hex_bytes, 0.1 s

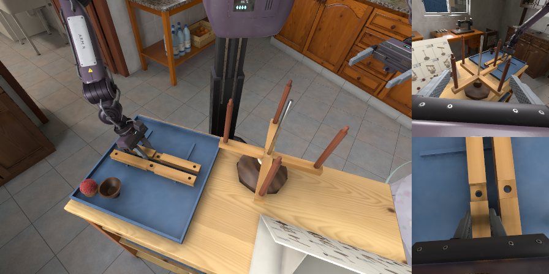R -215 660 465, 43 89 -15, -34 0 -94, 30. L 471 329 517, -87 26 -41, -43 0 90, 110. Base. Camera 690, 1 77 64, 100 -1 0

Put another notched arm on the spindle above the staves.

8348057B8800800800FFF800800800800800800000800800800
